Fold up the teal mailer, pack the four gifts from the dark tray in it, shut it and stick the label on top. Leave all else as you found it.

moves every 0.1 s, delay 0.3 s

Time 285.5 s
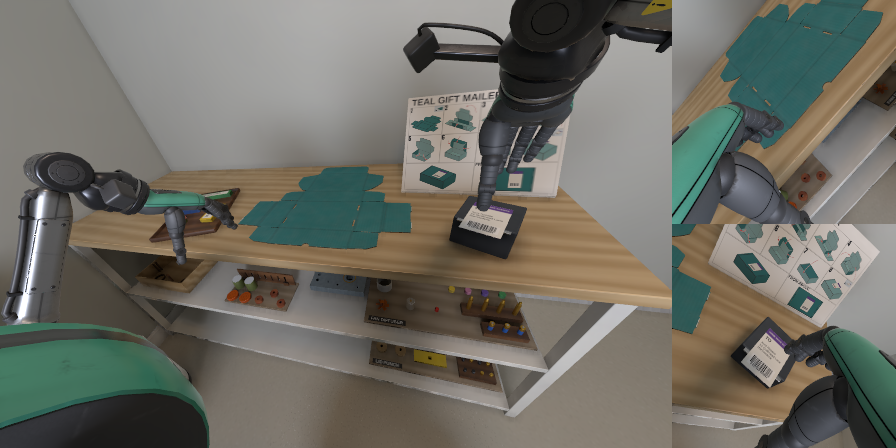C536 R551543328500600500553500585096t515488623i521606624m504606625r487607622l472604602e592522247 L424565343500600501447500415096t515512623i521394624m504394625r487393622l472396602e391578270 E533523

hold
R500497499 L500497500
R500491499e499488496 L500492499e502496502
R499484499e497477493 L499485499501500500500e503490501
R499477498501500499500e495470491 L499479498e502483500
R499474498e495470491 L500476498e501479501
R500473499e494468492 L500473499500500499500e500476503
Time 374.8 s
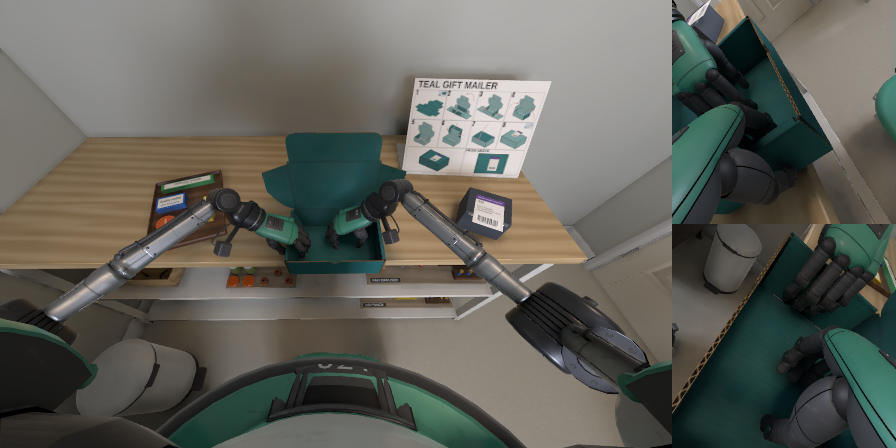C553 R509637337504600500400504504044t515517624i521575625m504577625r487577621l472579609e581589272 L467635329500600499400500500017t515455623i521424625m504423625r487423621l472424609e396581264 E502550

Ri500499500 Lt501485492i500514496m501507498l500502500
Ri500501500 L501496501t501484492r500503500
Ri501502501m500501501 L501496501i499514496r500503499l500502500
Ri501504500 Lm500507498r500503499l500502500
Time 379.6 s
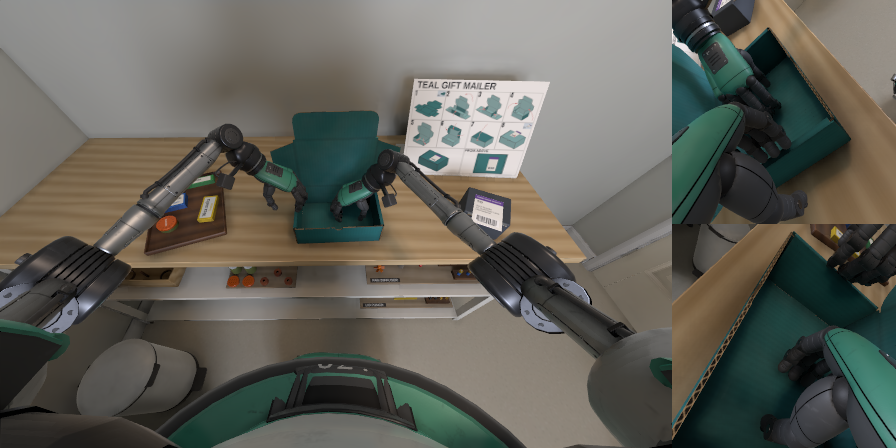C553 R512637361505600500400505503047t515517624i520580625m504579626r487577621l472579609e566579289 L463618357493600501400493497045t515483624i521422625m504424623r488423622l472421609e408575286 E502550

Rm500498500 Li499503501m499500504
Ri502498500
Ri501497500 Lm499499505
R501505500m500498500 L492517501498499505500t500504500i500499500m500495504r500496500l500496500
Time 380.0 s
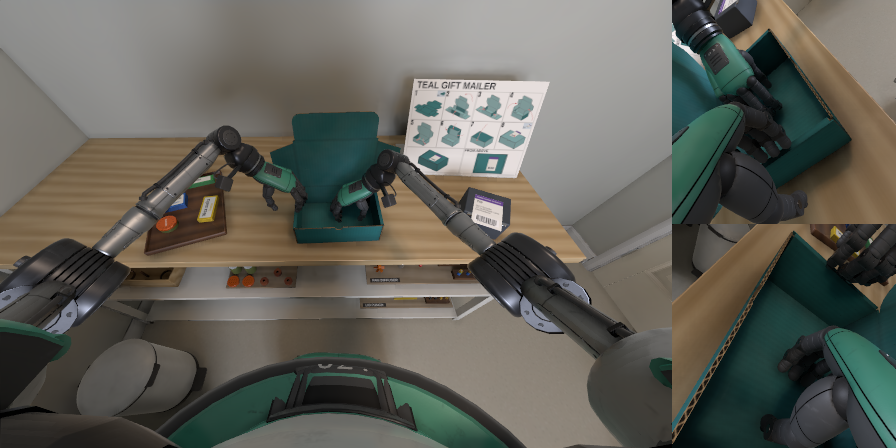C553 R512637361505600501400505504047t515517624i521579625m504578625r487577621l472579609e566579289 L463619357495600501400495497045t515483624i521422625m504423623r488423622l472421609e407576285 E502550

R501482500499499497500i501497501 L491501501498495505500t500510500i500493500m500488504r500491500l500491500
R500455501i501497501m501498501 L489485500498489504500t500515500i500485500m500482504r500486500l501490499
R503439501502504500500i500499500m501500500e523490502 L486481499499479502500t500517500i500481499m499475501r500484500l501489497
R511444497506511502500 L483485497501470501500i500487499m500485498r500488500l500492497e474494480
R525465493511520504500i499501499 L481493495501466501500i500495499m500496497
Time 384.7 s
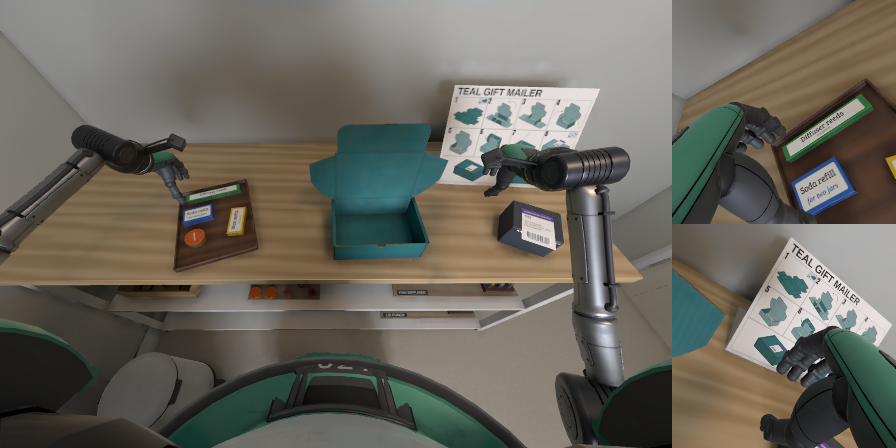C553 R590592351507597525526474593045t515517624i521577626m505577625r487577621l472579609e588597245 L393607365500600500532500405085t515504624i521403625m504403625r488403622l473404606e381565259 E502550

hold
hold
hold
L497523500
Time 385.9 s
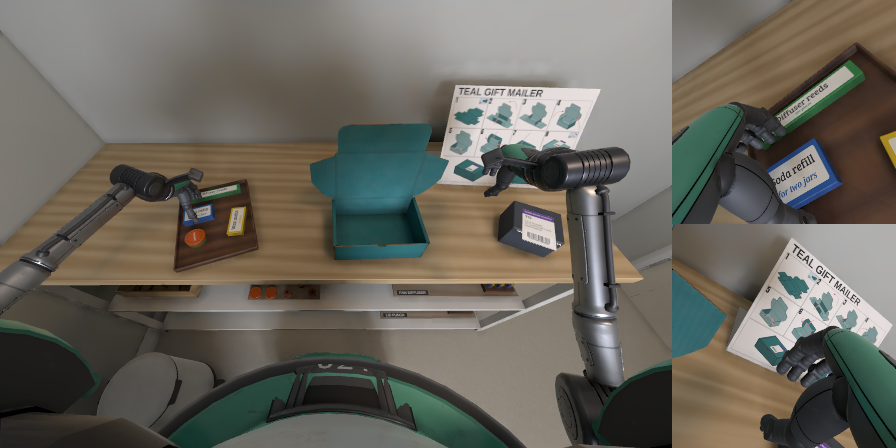C554 R591592351507597525526474593045t515517624i521577626m505577625r487577621l472579609e589597245 L393629365500600500532500405085t515504624i521403625m504403625r488403622l473404606e387572258 E502550

hold
hold
L499499500
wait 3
L499510498500499500500t500494500i500507500m500506500r500505500l500513503
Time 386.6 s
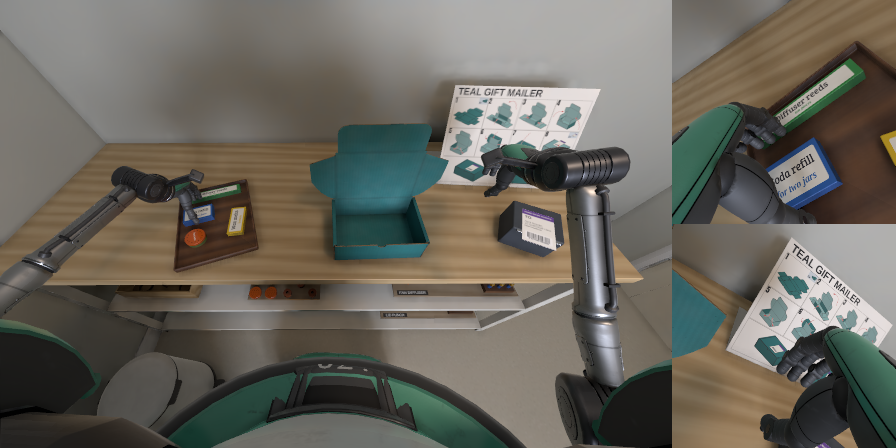C554 R591592351507597525526474593045t515517624i521577626m505577625r487577621l472579609e589597245 L392629365500600500532500405085t515504624i521403625m504403625r488403622l473404606e387573258 E502550

L498519497t500488500i500513500m500511500r500511500
L498519497t500487500i500514500m500512500r500512500l500511502
L498512499t500488500i500512500m500512500r500512500l500505500
L500506500t500495500i500506500m500505500r500505500
Lt500496500i500504500m500505500r500505500
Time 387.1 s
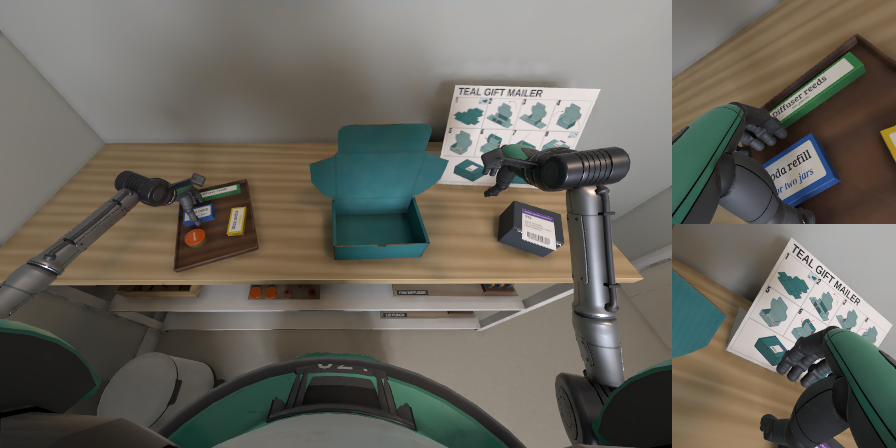C554 R591592351507597525526474593045t515517624i521577626m505577625r487577621l472579609e588597245 L392633365500600500533500406074t515498624i521409625m504408625r488407622l473414609e387574258 E502550

Lt500502500m500505500r500504500
Li500500501
Lt500499500m500499500r500503500l500501500
Lt500493500i500502500m501500500r500501500l500500501
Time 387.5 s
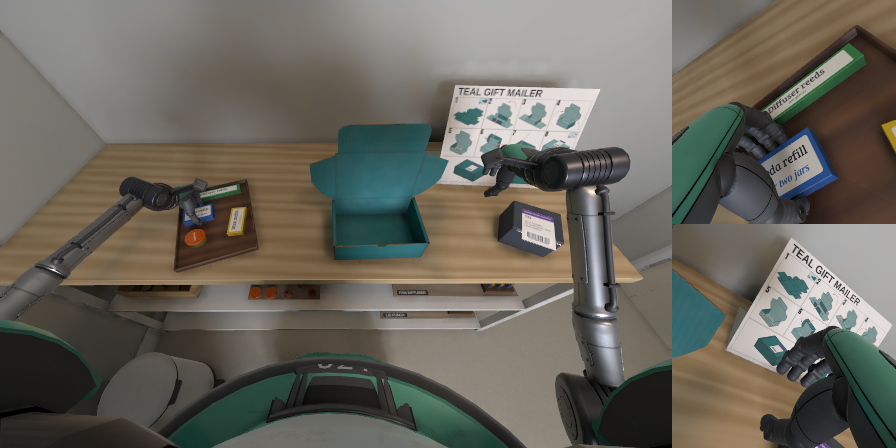C553 R591592351507597525526474593045t515517624i521577626m505577625r487577621l472579609e588597245 L391635365500600501533501406055t515489624i521420625m504416625r488418622l473419609e388575258 E502550

Lt501487499i500506499m500501500
L500500499t501485499i500508499m500503500r500502500l500503500
L500481499t500488499
L500463499t500488499i500510499m500504500l500504499
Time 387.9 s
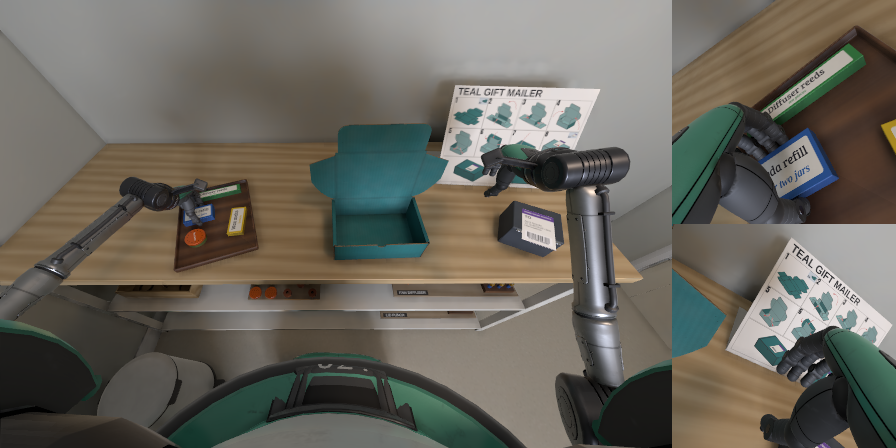C553 R591592351507597525526474593045t515517624i521577626m505577625r487577621l472579609e588597245 L391635365500600501533501406054t515488624i521420626m504418625r488421622l473419609e388575258 E502550

L500467500r500503499
Lt500489499m500502500
L500498500t500490499i500507500
Lt500491499i500506500m500500499r500502500
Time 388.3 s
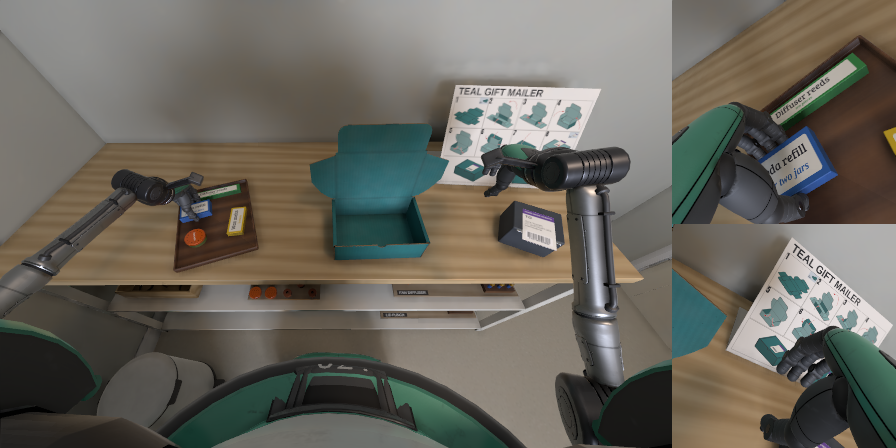C554 R591592351507597525526474593045t515517624i521577626m505577625r487577621l472579609e589597244 L392628365500600500533500406050t515485624i521421625m504420625r488421622l473423609e386572257 E502550

Lt500493499i500505500
Lt500494499i500505499r500501500
L514496495500505500500t499495499i500504499m500500501
L539491487500516500500t500493499i500505499
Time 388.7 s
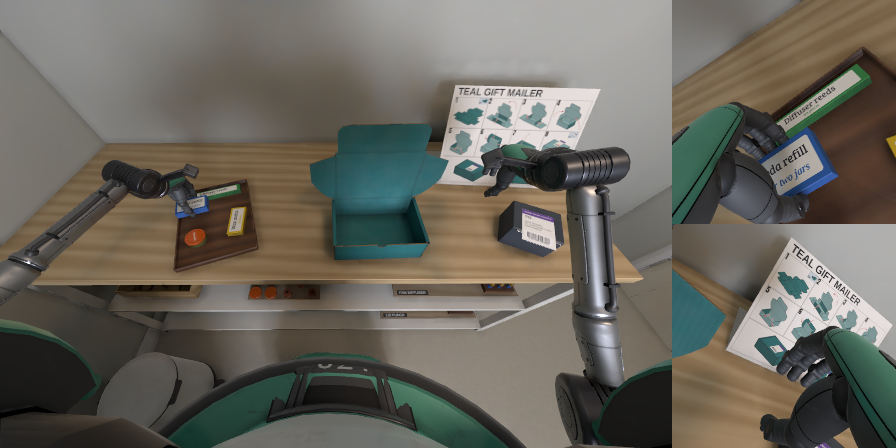C554 R591592351507597525526474593045t515517624i521577626m505577625r487577621l472579609e589597245 L392625365500600500533500406050t515486625i521421626m504420625r488422621l473424609e385571257 E502550

L559487481500524500500t500490499i500506499m500501500e491490491
L565485479500527500500t500489499m500502499r500502500
L566485479500527499500
L566486479500527499500m500501500
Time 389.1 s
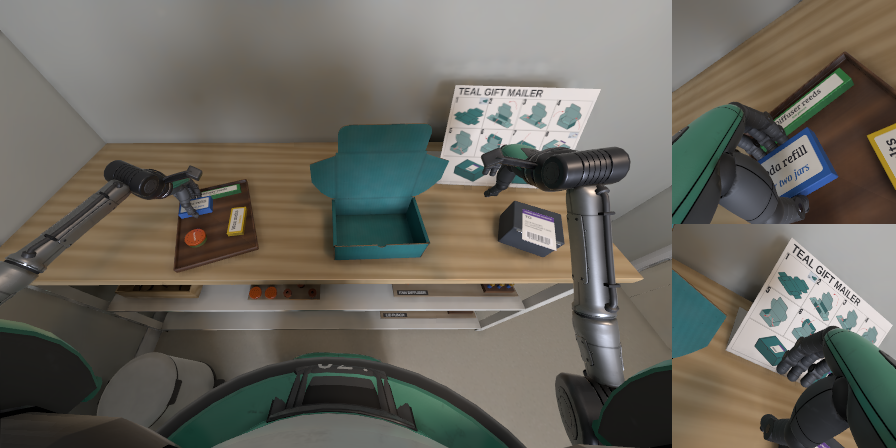C554 R591592351507597525526474593045t515517624i521577626m505577625r487577621l472579609e589597245 L402623361500600500519500402051t515487624i521421625m504420625r488421622l473424609e383569255 E502550

L566486479500527499500t501490499
L566485479500528499500
L566485479500528499500
L566485479500527499500
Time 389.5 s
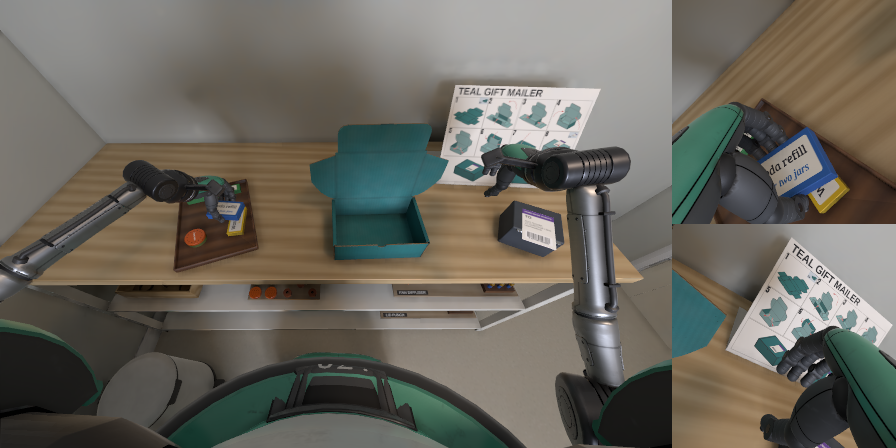C554 R591592351507597525526474593045t515517624i521577626m505577625r487577621l472579609e589597245 L429617353499600500480500402050t515486624i521421625m504420625r488421622l473424609e383568255 E502550

L567486481500527499500t500491500
L568489484500527499500
L569493490500526499500
L570497497500525500500
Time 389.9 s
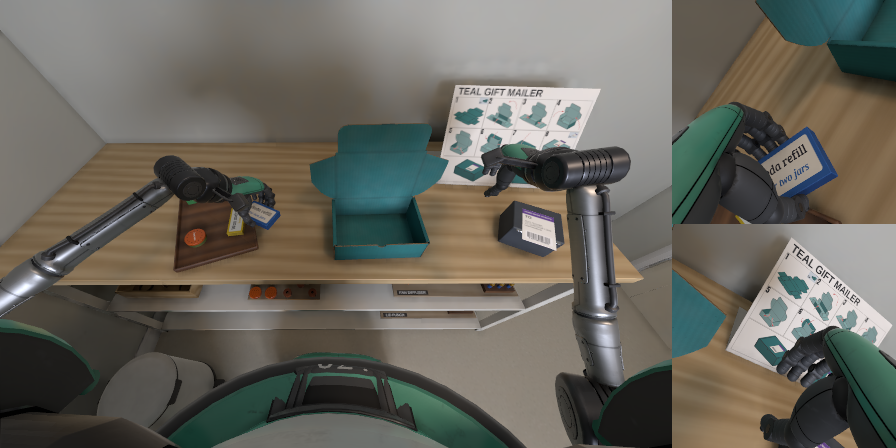C554 R591592351507597525526474593045t515517624i521577626m505577625r487577621l472579609e589597245 L457612344500600500444500417050t515486624i521421625m504420625r488421622l473424609e389573262 E502550

L570500501501525500500
L570502503501524499500t500492499i499505500
L570503504500523499500
L571502504500523499500
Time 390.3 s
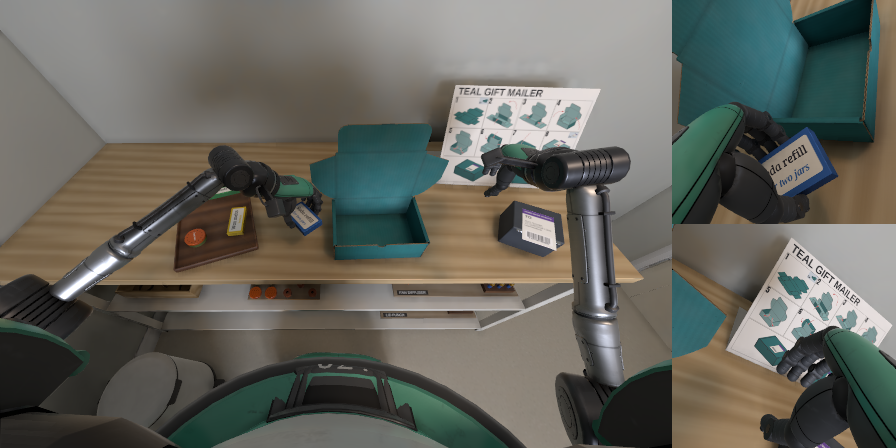C554 R591592351507597525526474593045t515517624i521577626m505577625r487577621l472579609e589597245 L482610340499600499420499440050t515486625i521421625m504420625r488421622l473424609e401579273 E502550

L571501504501523499500
L570499504501523499500
L555509502500518499500
L530528500500510499500
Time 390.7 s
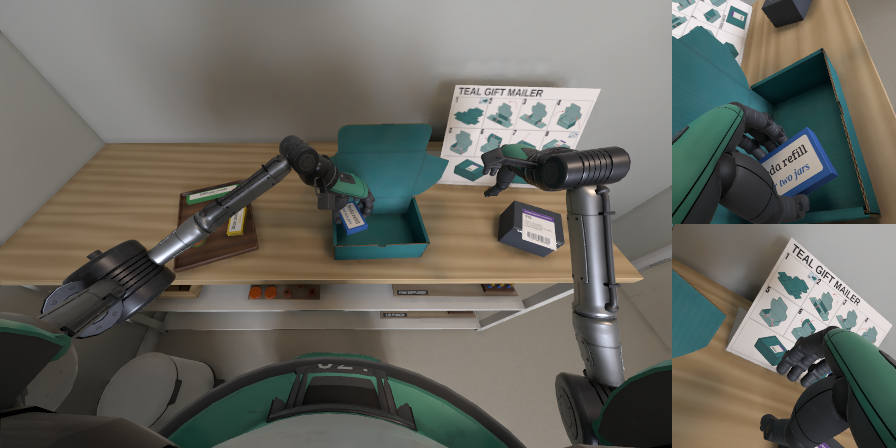C554 R591592351507597525526474593045t515517624i521577626m505577625r487577621l472579609e589597245 L512611342499600499404499471050t515486625i520421626m504420625r488421622l473424609e424581288 E502550

L508546498
L498554496
L497548497
L499532498
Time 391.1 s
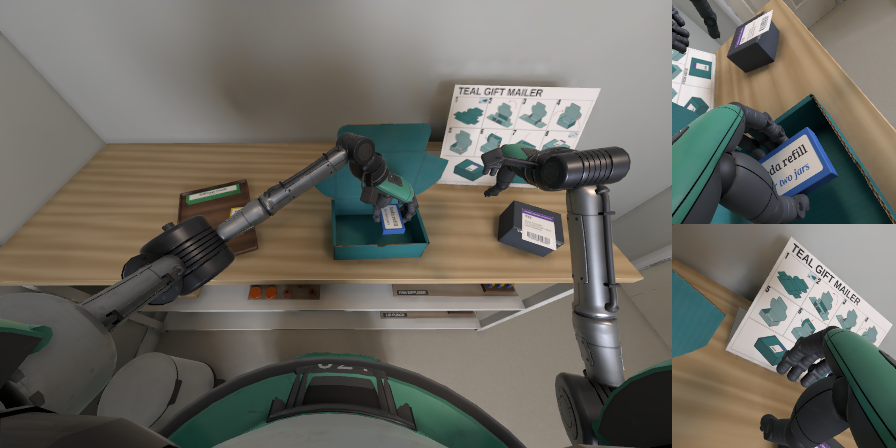C554 R591592351507597525526474593045t515517624i521577626m505577625r487577621l472579609e588597245 L534616343499600499400499497050t515486625i520421626m504420625r487421622l473424609e445578295 E502550

L500516500
L500506500
hold
hold
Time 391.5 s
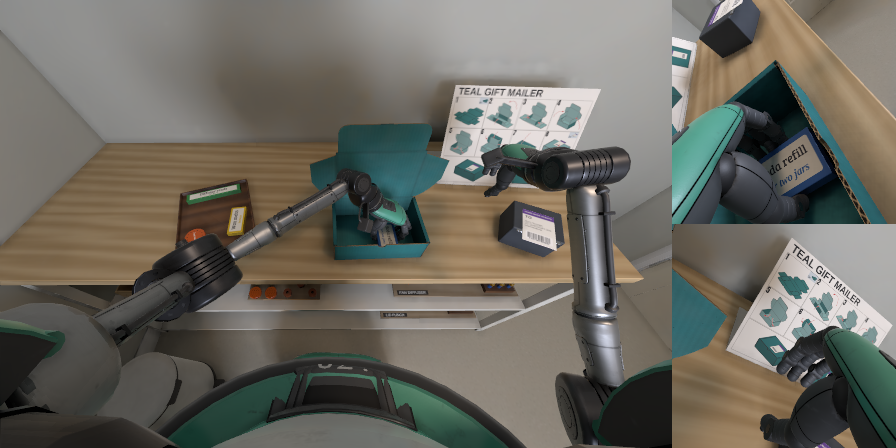C554 R591592351507597525526474593045t515517624i521577626m505577625r487577621l472579609e589597245 L534635342500600499400500497050t515486625i520421626m504420625r487421622l473424609e447583290 E502550

L499499500t499494499i500504499
Lt500498500i500501500m500501500r500501500
L500498500t500501500i500499500m500499500r500499500
Lt500501500i500498500m500498500r500498500l500498500
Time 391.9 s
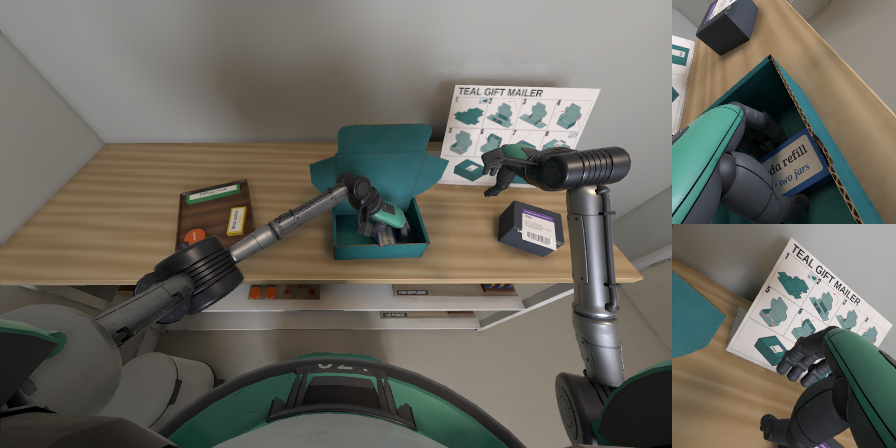C554 R591592351507597525526474593045t515517624i521577626m505577625r487577621l472579609e589597245 L534637342500600500400500497050t515486625i520421626m504420625r487421622l473424609e447583290 E502550

L500498500t500502500i500498500m500497500r500497500l500497500
L499494500t500502500i500497500m500497500r500497500l500496500
L500471500t500504500i500496500m500496500r500496500l500496500
L499447500t500503500m500498500r500496500l500494500
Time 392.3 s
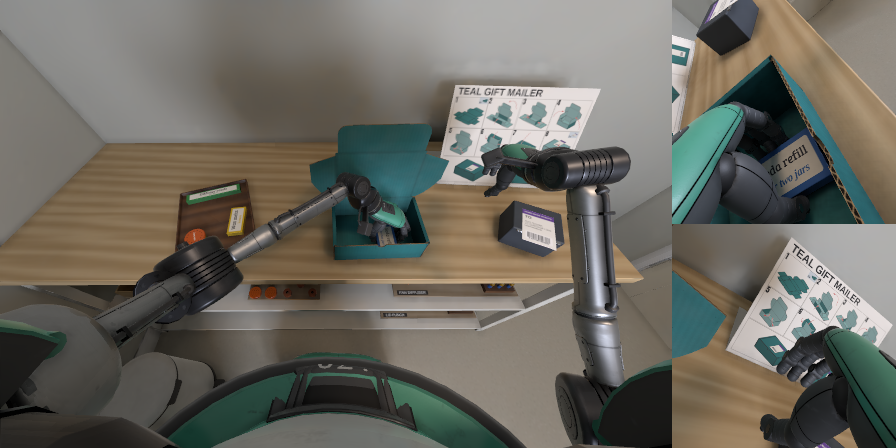C554 R591592351507597525526474593045t515517624i521577626m505577625r487577621l472579609e588597245 L534636342500600500400500497054t515488625i520419625m504419625r487420622l473423609e447583290 E502550

L490441500l500493500
L476451499
L456472499500499500500e461496499
L439491498m500499500
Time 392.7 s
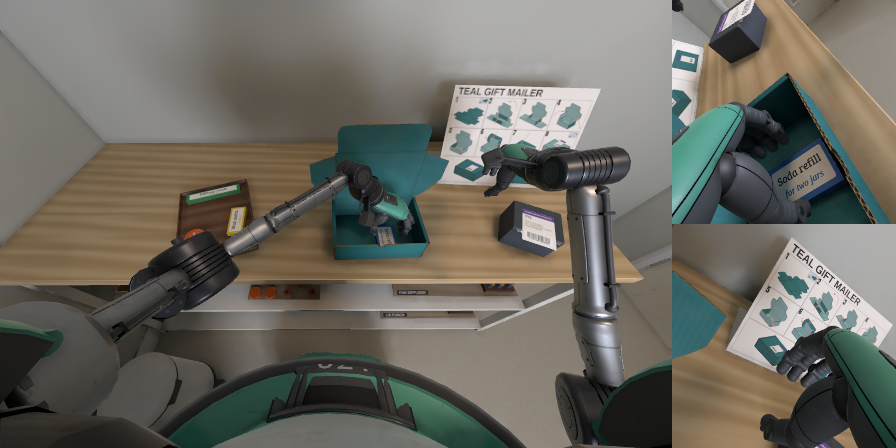C554 R591592351507597525526474593045t515517624i521577626m505577625r487577621l472579609e588597245 L534625342500600500400500497060t515491625i520416625m504416625r487416622l473418609e445581292 E502550

L431500498499498500500
L432499498t500499500
L434497497499499500500
L434496497499499501500
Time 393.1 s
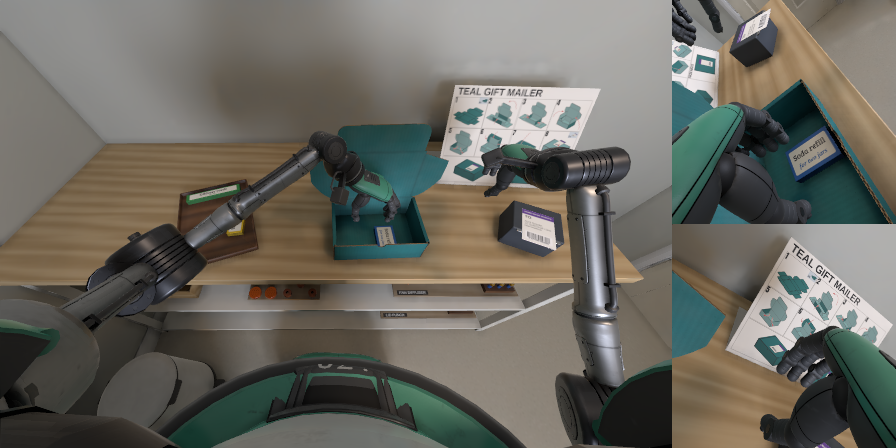C554 R591592351507597525526474593045t515517624i521577626m505577625r487577621l472579609e588597245 L518612341500600501400500496061t515492625i520415625m504415625r487415622l473413609e430579292 E502550

L433497499499498501500
L433499502
L434503507500499500500
L436506512500499500500
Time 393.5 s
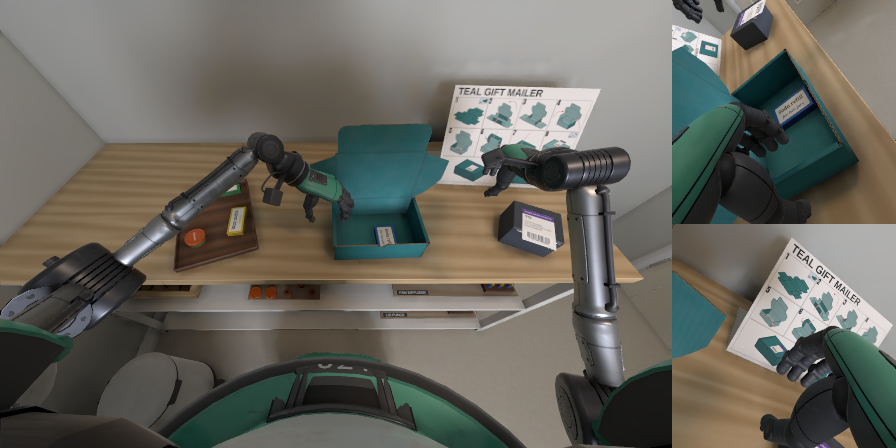C554 R591592351507597525526474593045t515517624i521577626m505577625r487577621l472579609e588597245 L490610340500600500400500494061t515491625i520415625m504415625r487415622l473413609e409578283 E502550

L438509517499498500500
L439510521
L439511522500499501500
L439510522500499501500
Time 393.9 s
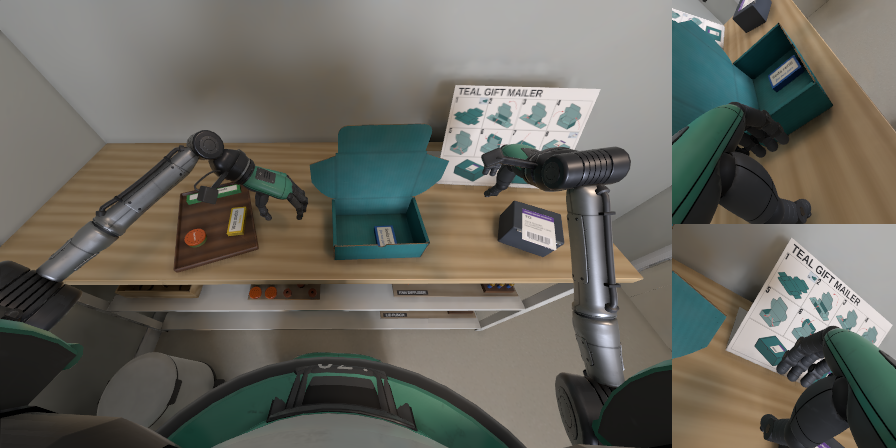C554 R591592351507597525526474593045t515517624i521577626m505577625r487577621l472579609e589597245 L462611343500600501400501492061t515491625i520415625m504415625r487415622l473413609e395573273 E502550

L438511522500499501500
L442514521500498501500
L462529513e506499509
L485541505500499501500
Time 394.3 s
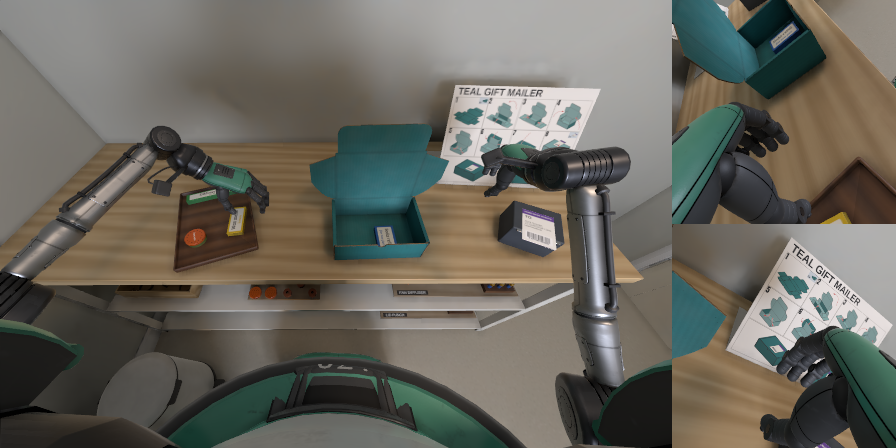C554 R591592351507597525526474593045t515517624i521577626m505577625r487577621l472579609e589597245 L433615352501600500401500490061t515491625i520415625m504415625r487415622l473413609e392569273 E502550

L498531501
L501512500
hold
hold
